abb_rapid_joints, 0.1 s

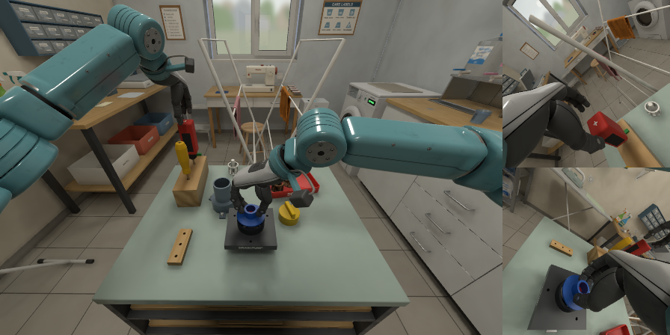R joints 110 31 -88 111 86 -57 18, 477 1 972, 2 1 -100, 42 91 2, 23, tips 15 27 124, 24 65 125, 6 64 126. L joints 112 20 -66 53 58 -84 32, 722 200 1106, 5 1 -100, -100 -6 -5, 64, tips 15 -7 125, 24 -87 126, 6 -86 126. Torso joints 213. Base. Head 0 35. Camera 197 0 1283, 82 0 -57, 0 -100 0
T_ROB_R: MoveAbsJ [110.0,30.9,-88.3,111.0,85.9,-56.7,18.5], vmax, fine, tool0;
T_ROB_R: g_MoveTo 22.5;
T_ROB_R: Set_thumb [15.1,26.8,124.3];
T_ROB_R: Set_index [24.5,64.6,125.4];
T_ROB_R: Set_middle [6.3,64.1,125.8];
T_ROB_L: MoveAbsJ [112.0,19.9,-65.6,53.2,57.6,-84.1,31.5], vmax, fine, tool0;
T_ROB_L: g_MoveTo 64.2;
T_ROB_L: Set_thumb [15.0,-7.4,124.5];
T_ROB_L: Set_index [23.5,-87.0,125.7];
T_ROB_L: Set_middle [6.2,-86.3,125.5];
Set_torso [212.9];
Set_base [0.0,0.0,0.0];
Set_head [-0.1,35.1];

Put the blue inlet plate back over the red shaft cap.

T_ROB_R: MoveAbsJ [109.3,31.0,-88.8,111.6,84.4,-56.1,19.0], vmax, fine, tool0;
T_ROB_R: g_MoveTo 7.5;
T_ROB_R: Set_thumb [14.9,37.1,122.4];
T_ROB_R: Set_index [23.4,60.7,124.4];
T_ROB_R: Set_middle [6.1,57.1,123.4];
T_ROB_L: g_MoveTo 64.3;
T_ROB_L: Set_thumb [15.2,-7.4,124.5];
T_ROB_L: Set_index [23.5,-87.1,125.7];
T_ROB_L: Set_middle [6.3,-86.5,125.5];
Set_base [-0.1,-0.1,0.0];
